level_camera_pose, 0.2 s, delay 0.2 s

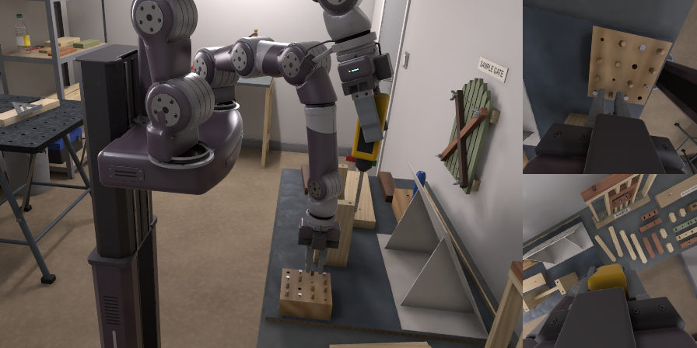R 202 220 704, 36 92 -14, -37 0 -93, 46. L 168 646 910, 0 100 1, -100 0 10, 20. Base. Camera 1572, 2 41 91, 100 -6 0
R551555426536592486463500407046 L542662477500600501400500510020 B500500500

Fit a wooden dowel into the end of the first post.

R550555426536592486463500407036 L542666477500600500400500510020
